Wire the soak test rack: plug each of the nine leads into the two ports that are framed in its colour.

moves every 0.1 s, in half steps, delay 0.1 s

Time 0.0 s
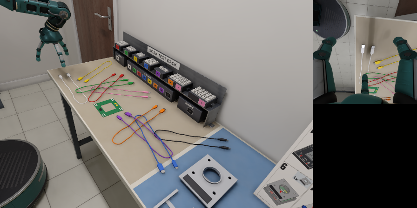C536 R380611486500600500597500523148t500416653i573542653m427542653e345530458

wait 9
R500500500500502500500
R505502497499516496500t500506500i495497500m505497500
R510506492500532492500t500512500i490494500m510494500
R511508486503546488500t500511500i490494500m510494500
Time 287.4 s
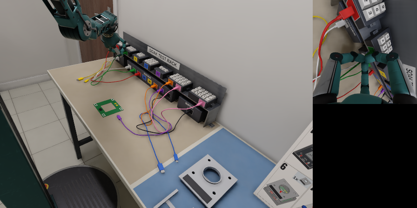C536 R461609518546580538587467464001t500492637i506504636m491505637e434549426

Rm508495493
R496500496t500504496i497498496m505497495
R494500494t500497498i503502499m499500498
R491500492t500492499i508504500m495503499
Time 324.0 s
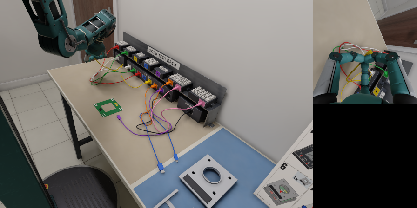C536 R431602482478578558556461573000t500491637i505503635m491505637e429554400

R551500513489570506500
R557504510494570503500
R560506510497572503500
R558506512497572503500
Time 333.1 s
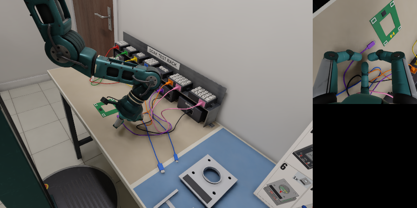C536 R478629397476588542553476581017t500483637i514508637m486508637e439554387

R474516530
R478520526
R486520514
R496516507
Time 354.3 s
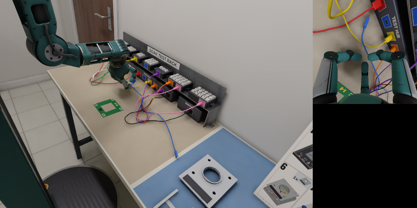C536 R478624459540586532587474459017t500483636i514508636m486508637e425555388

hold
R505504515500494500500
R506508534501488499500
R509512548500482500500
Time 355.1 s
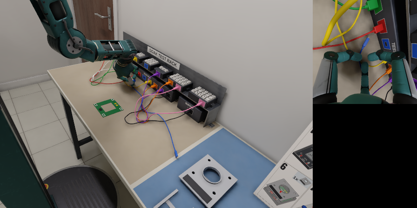C536 R481628474534585539594474476017t500483636i514508636m486508637e435553399

R511528529500488500500
R505526513
R503520503500498500500
R497512500500488500500
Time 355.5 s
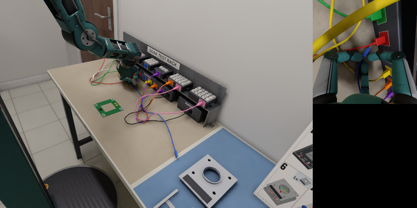C536 R483634480531585542595474483017t500484636i514508636m486508637e443550409

R496504502500478500500
R496502502500474500500
R496502502500474500500
R497502503500484500500
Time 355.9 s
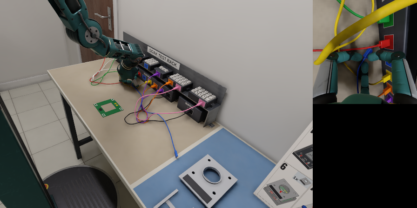C536 R482635480524585546596473498017t500483636i514508636m486508636e446548411

R500502503501494501500
hold
hold
R500502500500500500500
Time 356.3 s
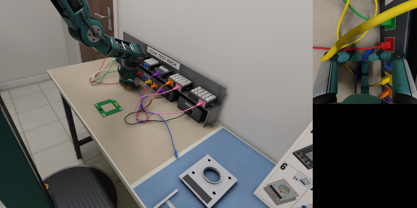C536 R482635481522585547596474503017t500483636i514508636m486508636e447547412

Rt500502500i498499500m502499500
R499504501t500505500i496498500m504498500
hold
R499504501t500504500i496498500m504498500
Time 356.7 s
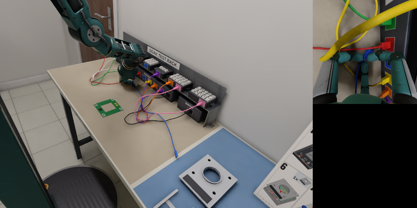C536 R482635481522585547596473503011t500487636i512507636m488507636e447547412

Rt500504500i496498500m504498500
Rt500504500i496498500m504498500
Rt500504500i496498500m504498500
Rt500501499i499499499m501499499
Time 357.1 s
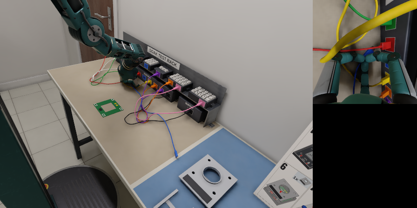C536 R482635481522585547596473503003t500491637i508505637m491505637e447547412

Rt500505496i495497496m506497495
Rt500508494i491495493m510494492
Rt500509494i490494493m511494492
R499496499
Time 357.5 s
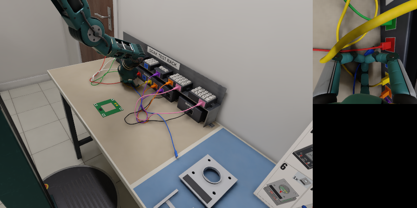C536 R482635481522585547596473503000t500491637i506503635m492505636e447547412

R498488496
R498478490t500508495i493496494m509495493
R495476485t500506495i494496495m508496494
R497476483
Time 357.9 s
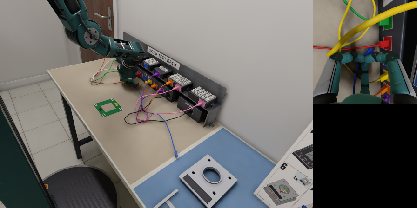C536 R481632479522585547596474503000t500491637i506503636m492505636e445549410

R497480486
R498488493
hold
hold
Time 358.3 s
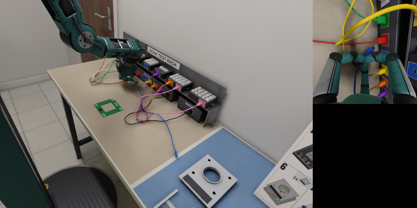C536 R481628477522585548596474503000t500491637i506503635m492505636e442551406

hold
R501500499501512496500
R504500498503528494500
R506500497503540491500
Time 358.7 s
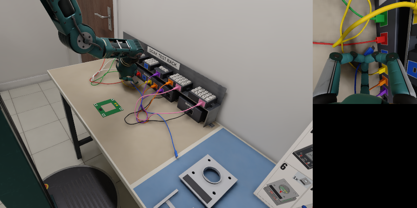C536 R481628477526585546596472497000t500491637i506503635m492505636e441551405

R508500497505548489500
R507502498505550489500
R508502497505550489500t500507495m508495494
R508500497505546489500
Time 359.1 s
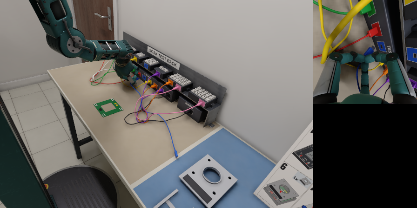C536 R483628476547581536586466463000t500491637i506503635m492505636e434553400

R508500500504538490500
R514502508503522494500
R519504512501508499500
R513502510500502500500
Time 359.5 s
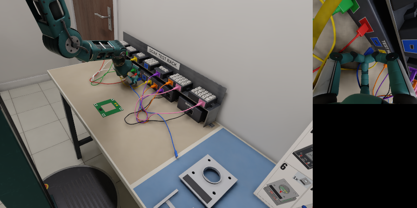C536 R486629477559577525573462444000t500491637i506503635m492505636e432553400

hold
hold
hold
hold
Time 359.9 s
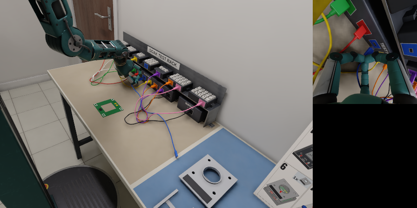C536 R488629477559577525573462443000t500491637i506503635m492505636e433553402

R501500501503498503500
R504500504504494507500
R507498504
R509498505
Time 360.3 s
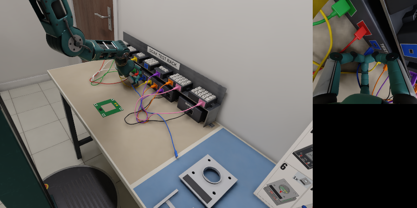C536 R488629478556578528576465445000t500491637i506503635m492505636e434553402

R506500506
R506500506
hold
hold
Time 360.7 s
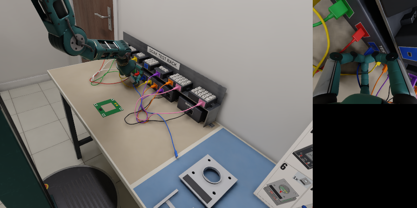C536 R489629479556578528576466445000t500491637i506503635m492505636e435553403

R509498505t500508494i492495493m510494492
R513498510t500509494i491495493m511494492
R516496512
R520494517
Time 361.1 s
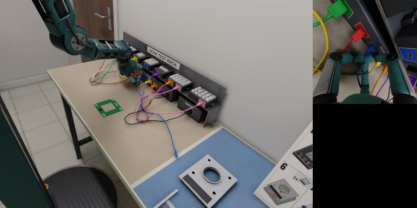C536 R489629479555579528576466445000t500491637i506503635m492505636e436552404

R523494519
R526494522
R529490525
R532488525
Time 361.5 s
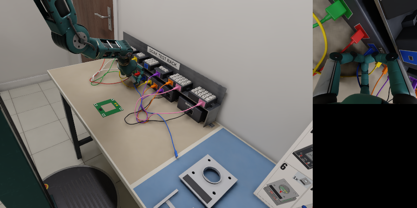C536 R490630480555579527577466445000t500491637i505503635m491505637e437552406

R532490525
R529492522
R516496512
R507500504
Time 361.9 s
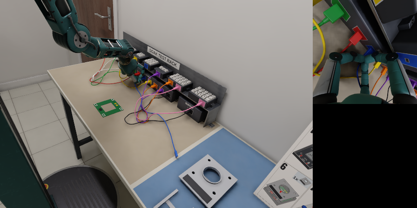C536 R491629480555579528577466445000t500491637i506503635m491505637e438551407

R500500500
R497500497
R497500494
Rt500507495i494497495m508495493
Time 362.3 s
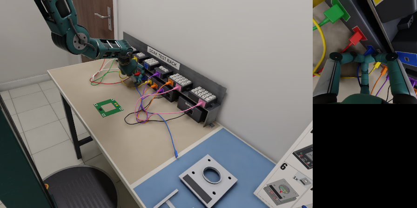C536 R491629480556578528576466445000t500491637i506503635m492505637e436552405

hold
R497502497i493496494m509495492
Rt500508495m510494492
R496502496t500504496i496498496m506496494
R494502494t500498498i503502499m499500497
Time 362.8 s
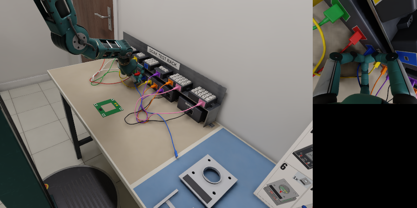C536 R491628480556578528576465445000t500491637i506503636m492505637e436552404

R491502492t500493499i508505501m494503499
R487500490t500492500m493504500
R484496488m493504502
R478488485m497502501
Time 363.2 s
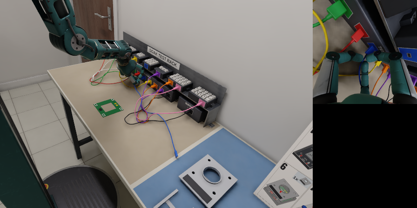C536 R489629479556578528576466445012t500485636i512507636m488507636e435553403

R468478475i501501500m499500500
R463468470
R473476477t500501500
hold
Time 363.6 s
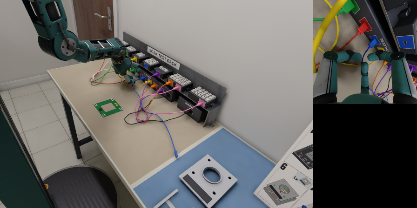C536 R483624474556578528576466445017t500483636i514508636m485509637e429554395

hold
R500502503
R500498500
R504476490500506500500
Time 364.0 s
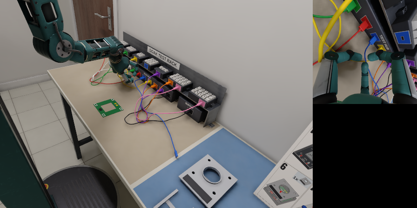C536 R481623473556578528576466445017t500484636i514508636m485509636e428555393

R511452477501512501500
R516430463501518501500
R523420450501526501500
R530438434503536503500
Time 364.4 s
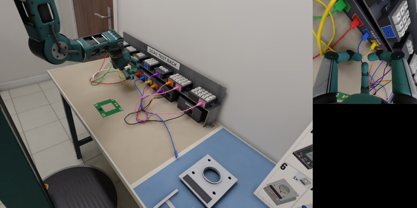C536 R483614468557578524572467439017t500484636i514508636m485509636e426555389

R539464419502544504500
R542484410502550504500
R543496406503552503500
R543500406503550503500
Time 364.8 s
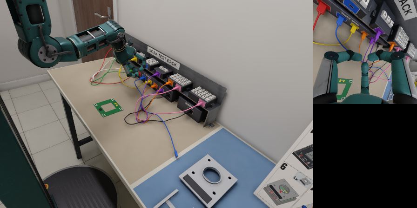C536 R491604451560580507550470419017t500484636i514508636m485509636e421555384

R543500406503550503500
R546500406502550504500
R546500406502552504500
R546500406502552504500
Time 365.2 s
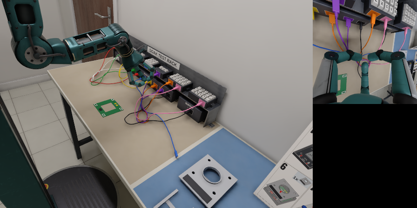C536 R500604429556582487518474405017t500484636i514508636m485509636e418555382

R546500406502550504500
R546502406502550504500
R545504404503550503500
R545510404503550503500
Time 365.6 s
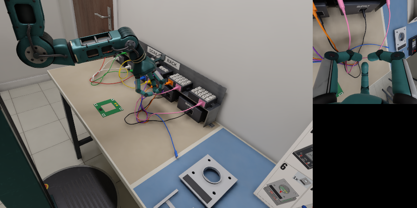C536 R510605408544584470482476405017t500484636i514508636m485509636e420555385

R546516406502550504500
R546518409502550504500
R545522410502548504500
R542538416502544504500
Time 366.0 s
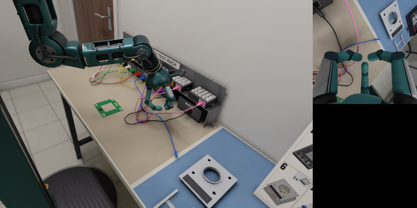C536 R519608387528587458448477418017t500484636i514508636m485509636e429555387

R535554429502538504500
R522566454501524501500
R509568479500510500500
R503558491499504499500
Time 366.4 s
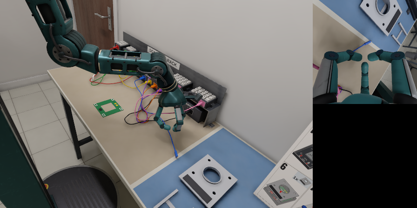C536 R526619372512588454428476435017t500484636i514508636m485509636e441553386

R501542496
R500522500
hold
hold
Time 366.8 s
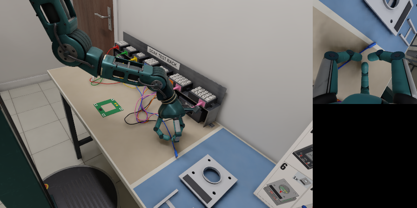C536 R527628370512588453427476436017t500484636i514508636m485509636e444552386

R500500500
R500500497500502500500
R504504484500510500500
R509508470500518500500
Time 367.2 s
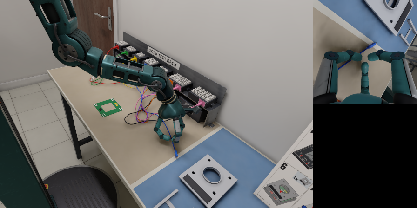C536 R527628370511588453426476437017t500484636i514508636m485509636e444552386

R512512456501526501500
R514514447501530501500
R511516460500522500500
R505518477500512500500
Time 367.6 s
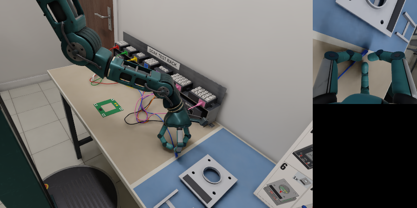C536 R529631360502588453416476452017t500484636i514508636m485509636e452550384

R501518487
R498514493
hold
R497502500
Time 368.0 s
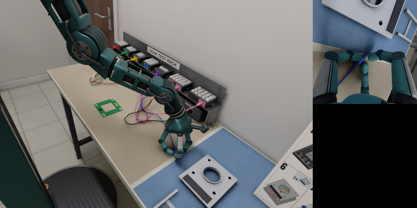C536 R529635358500588453414476455017t500484636i514508636m485509636e456548383

R497500500
R494500500
R492498500
R492496500
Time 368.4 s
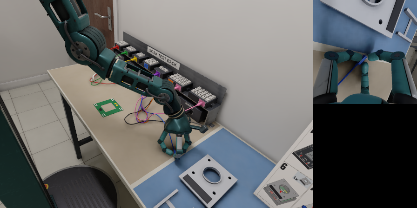C536 R528635358500588453414476455017t500484636i514508636m485509636e455549383

R492494500
R492494500
R490494499
R492490503
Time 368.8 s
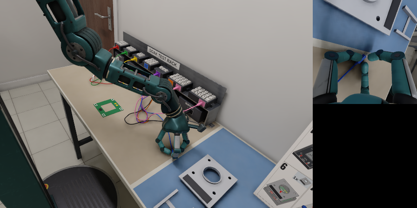C536 R526633358500588453414476455017t500484636i514508636m485509636e452550383

R493484524
R495480545
R498482551
R501488545
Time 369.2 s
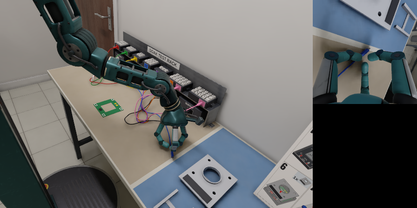C536 R525630364501588453414476455017t500484636i514508636m485509636e448551385

R501494534
R502496524
R502498513
hold
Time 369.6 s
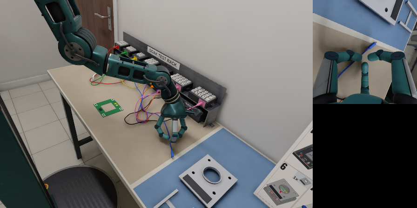C536 R525628371500588453414476455017t500484636i514508636m485509636e448551387

hold
hold
R501504490503498500500
R502508477506494500500
R505512463508492500500
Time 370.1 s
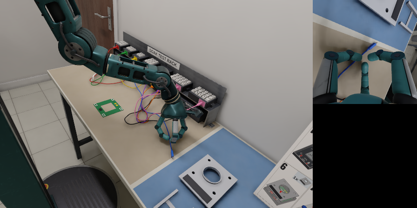C536 R526629369501589454415477453017t500484636i514508636m485509636e448551387

R505514457511490500500
R504518467510492498500
R502520483
R501520496
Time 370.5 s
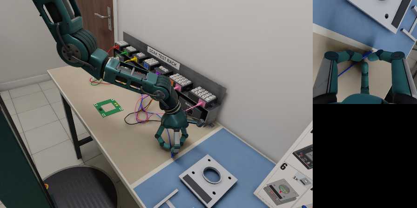C536 R526633362504592460418480447017t500484636i514508636m485509636e449551383

R500516500
hold
R497506500
R496506502501504501500
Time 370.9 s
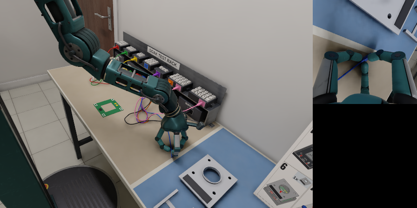C536 R527635362504591460418481447017t500484636i514508635m485509636e451550383

R494506500501508501500i500500502
R490506502501512501500
R487504502500514500500
R487506502500518500500i501500503
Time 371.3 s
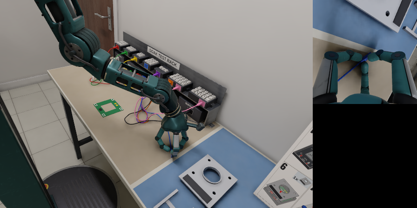C536 R526635362502592460414481452017t500484636i514508635m485509636e451550383

R486506500501518501500
R484506502500518503500
R486506500500518503500
R487506502501518501500
